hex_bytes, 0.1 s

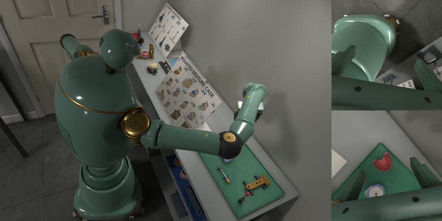R 477 713 659, 25 95 17, 96 -22 -16, 84. L -345 1094 951, 8 96 -26, 64 15 75, 110. Base. Camera 1744, 8 72 68, 99 -11 0

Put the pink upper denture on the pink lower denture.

77C7F191492B8B67473DA800800800800800800000800800800
